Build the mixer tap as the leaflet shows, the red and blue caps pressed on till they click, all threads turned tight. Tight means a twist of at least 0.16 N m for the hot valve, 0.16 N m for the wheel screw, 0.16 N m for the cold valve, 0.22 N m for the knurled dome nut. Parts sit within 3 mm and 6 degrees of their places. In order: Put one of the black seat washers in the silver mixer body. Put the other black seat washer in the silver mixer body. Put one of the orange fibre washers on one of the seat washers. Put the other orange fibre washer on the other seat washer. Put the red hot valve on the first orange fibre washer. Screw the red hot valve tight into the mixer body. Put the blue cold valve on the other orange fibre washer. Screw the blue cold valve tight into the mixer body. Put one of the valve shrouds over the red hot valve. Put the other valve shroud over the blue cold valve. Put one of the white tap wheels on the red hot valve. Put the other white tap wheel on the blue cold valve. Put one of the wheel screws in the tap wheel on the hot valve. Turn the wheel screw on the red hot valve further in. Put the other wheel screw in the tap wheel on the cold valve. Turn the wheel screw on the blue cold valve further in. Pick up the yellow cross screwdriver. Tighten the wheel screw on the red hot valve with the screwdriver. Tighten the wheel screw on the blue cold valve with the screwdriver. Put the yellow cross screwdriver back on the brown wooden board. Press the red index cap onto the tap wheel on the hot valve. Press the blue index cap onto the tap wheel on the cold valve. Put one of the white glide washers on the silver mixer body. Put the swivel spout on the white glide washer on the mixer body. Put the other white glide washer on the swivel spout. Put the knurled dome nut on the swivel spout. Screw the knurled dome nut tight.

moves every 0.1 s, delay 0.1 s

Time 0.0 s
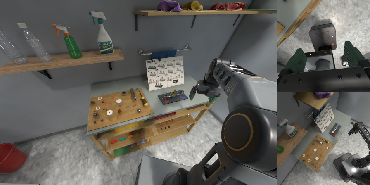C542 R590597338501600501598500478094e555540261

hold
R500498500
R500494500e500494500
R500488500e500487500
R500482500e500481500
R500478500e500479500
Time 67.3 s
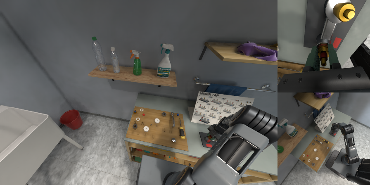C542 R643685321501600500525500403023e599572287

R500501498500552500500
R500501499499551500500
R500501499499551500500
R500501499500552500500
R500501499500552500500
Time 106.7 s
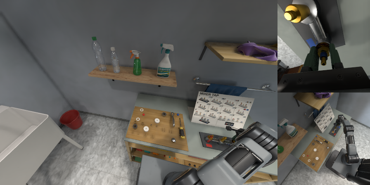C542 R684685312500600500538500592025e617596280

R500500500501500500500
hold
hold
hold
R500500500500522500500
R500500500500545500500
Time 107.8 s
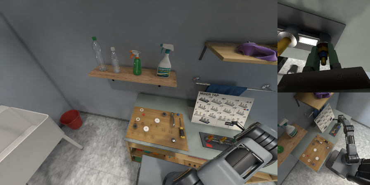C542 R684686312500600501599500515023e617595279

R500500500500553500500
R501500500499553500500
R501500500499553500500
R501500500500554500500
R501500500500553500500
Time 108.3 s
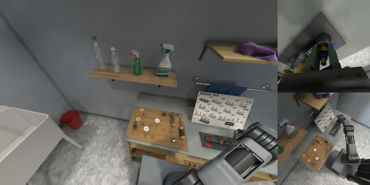C542 R684686312501600500566500425023e617595280

R501500500500553500500
R501500500500553500500
R501500500500553500500
R501500500500554501500
R501500500500553501500
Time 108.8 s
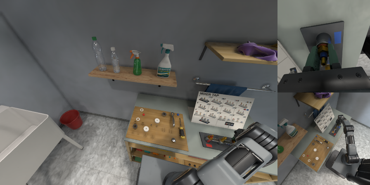C542 R684686312501600500472501404023e617595280

R501500500500553500500
R501500500500553500500
R501500499500553500500
R501500499500554500500
R501500499500554500500
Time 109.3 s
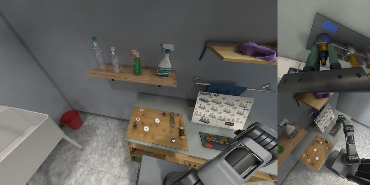C542 R684686312501600500404501472023e617595280

R501500499500553500500
R500500499500553500500
R500500499500553500500
R500500499500550500511
R500500499500531500500
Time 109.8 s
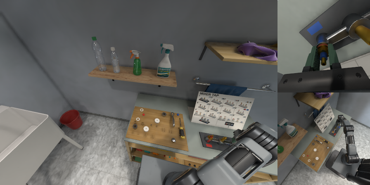C542 R684686312501600500425500566023e617595280

R500500499500511500500
hold
R500500500
hold
R500500500500496500500
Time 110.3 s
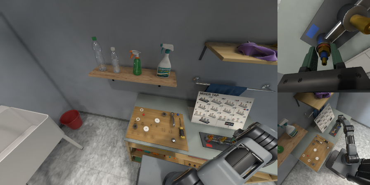C542 R684686312501600500439500579034e617595280

R500500500500477500500
R500500500500458500500
R500500500500449500500
R500500500500448500500
R500500500500447500500
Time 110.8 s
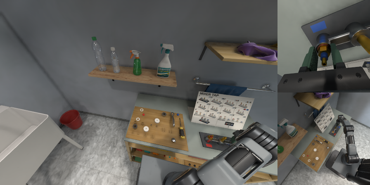C542 R684686312501600500404501528034e617595280

R500500500500447500500
R500500500500448500500
R500500500500448500500
R500500500500447500500
R500500500500447500500
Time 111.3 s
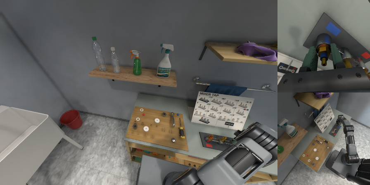C542 R684686312501600500424501434034e617595280

R500500500500448500500
R500500500500447500500
R500500500500447500500
R500500500500448500500
R500499500500448500500
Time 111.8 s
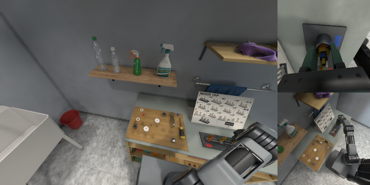C542 R684686312501600501514500401034e617595280

R500499500500447500500
R500500500500447500500
R499500500500447500500
R499500500500448500500
R500500500500448500500
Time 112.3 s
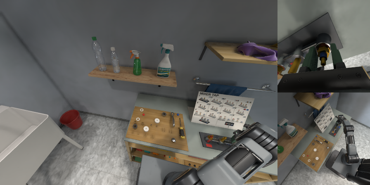C542 R684686312500600501591500458034e617596280

R500500500500447500500
R500500500500447500500
R500500500500448500500
R500500500500447500500
R500500500500447499500
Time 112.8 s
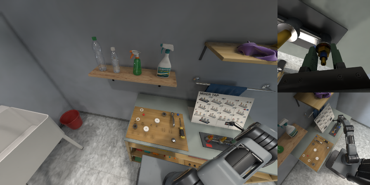C542 R684686312500600500585500553034e617596280

R500500500501451499479
R500500500500467500500
R500500500500485500500
R500500500500495500500
hold
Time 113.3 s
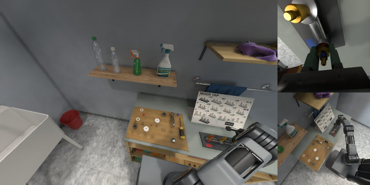C542 R684686312501600500538499593024e617596280

hold
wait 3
R500499500500522500500
R500500500500545500500
R500500500500553500500
R500500500500553500500
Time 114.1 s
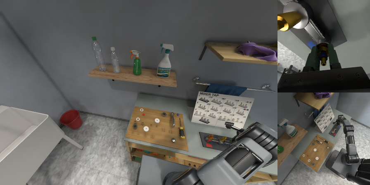C542 R684686312501600500566499575023e617595280

R500500500500553500500
R500500500500553500500
R500500500500553500500
R500499500500553501500
R501499500500553501500
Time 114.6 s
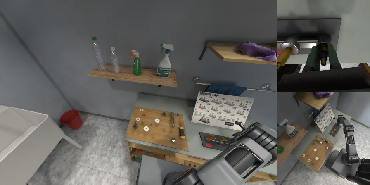C542 R684686312501600500599499485023e617595280

R501499500500553500500
R501499500500553500500
R501499500500553500500
R501499500500554500500
R501499500500554500500
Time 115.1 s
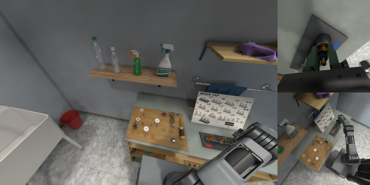C542 R684686312501600500541500409023e617596280

R501499500500553500500
R501499500500553500500
R501499500500553500500
R501499500500553500500
R501499500500553500500
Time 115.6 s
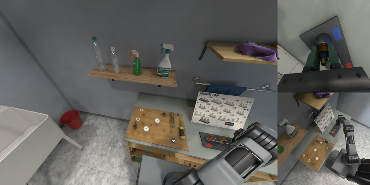C542 R684686312501600500444500417023e617596280

R501499500500553500500
R501499499500553500500
R501499499500554500500
R501499499500554500500
R500499499500553500500
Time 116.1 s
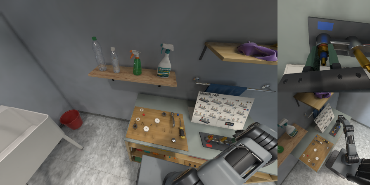C542 R684686312501600500400501503023e617596280

R500499500500553500500
R500499500500550500511
R500499500500531500500
hold
hold
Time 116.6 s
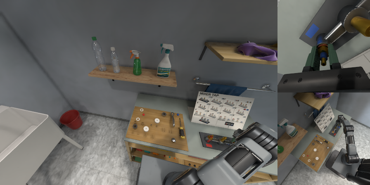C542 R684686312501600500437500578023e617596280

R500499499500500500500
hold
R500501500500496500500
R500500500500478500500
R500500500500460500500
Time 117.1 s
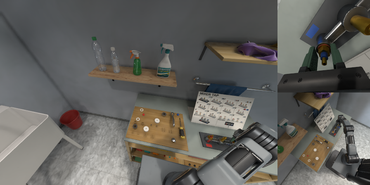C542 R684686312501600500437500577034e617596280

R500500500500451500500
R500500500500449500500
R500500500500449500500
R500500500500449500500
R500500500500449500500
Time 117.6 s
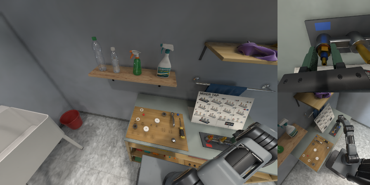C542 R684686312501600500400501501034e617596280

R500500500500449500500
R500500500500449500500
R500500500500449500500
R500500500500450500500
R500500500500449500500
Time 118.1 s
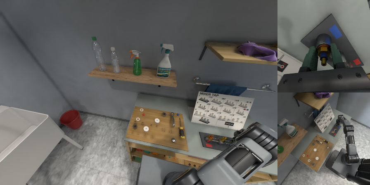C542 R684686312501600500442501418034e617596280

R500500500500449500500
R500500500500449500500
R500500500500449500500
R500500500500452500479
R500500500500468500500
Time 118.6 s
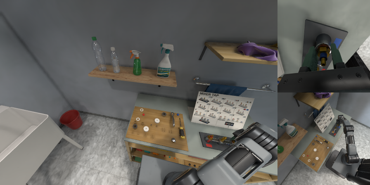C542 R684686312501600500534500406034e617596280

R499500500500485500500
hold
hold
hold
hold
R500499500500519500500
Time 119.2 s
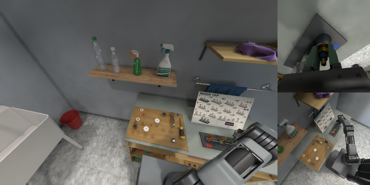C542 R684686312501600501561500421023e617596280

R500499500500539500500
R500499500500546500500
R500499500500546501500
R500499500500546501500
R500499500500547500500
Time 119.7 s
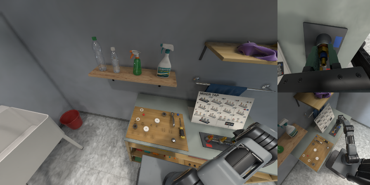C542 R684686312501600501502501400023e617596280

R500499500500547501500
R500499500500546501500
R500499500500547500500
R500499500500547500500
R500499500500546501500
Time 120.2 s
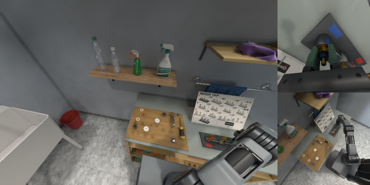C542 R684686312501600500424501435023e617596280

R500499500500544501500
R500499500500532500500
R500499500500518500500
R500499500500512501500
R500499500500511501500
